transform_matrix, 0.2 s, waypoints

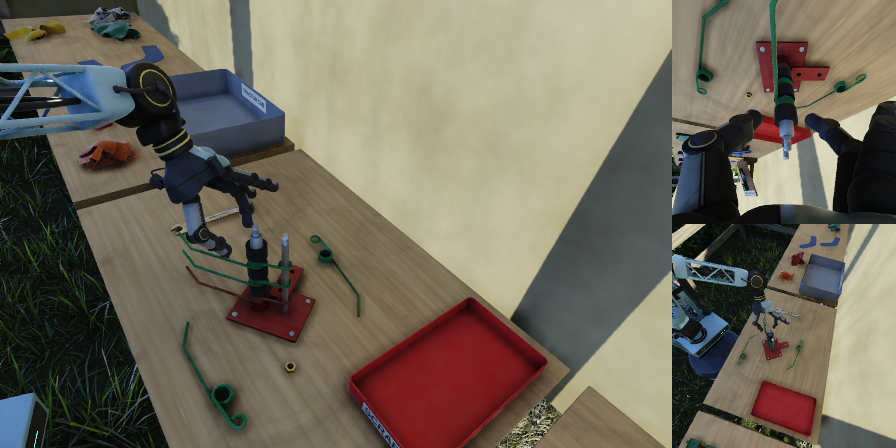R 580 291 209, 42 -25 -87, 62 78 7, 58, tips 0 -42 176, 30 121 160, 0 39 178, -30 124 157. Base. Camera 535 -294 716, 30 71 -64, 94 -33 9
matrix: -0.661 0.622 0.419 0.580 0.575 0.779 -0.251 0.291 -0.482 0.075 -0.873 0.209; gripper: 0.058; thumb: 0.000 -0.042 0.176; index: 0.030 0.121 0.160; middle: 0.000 0.039 0.178; ring: -0.030 0.124 0.157
base: 0.000 0.000 0.000

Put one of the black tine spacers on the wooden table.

matrix: -0.670 0.610 0.424 0.604 0.569 0.788 -0.235 0.278 -0.477 0.084 -0.875 0.190; index: 0.030 0.124 0.157; ring: -0.030 0.125 0.157
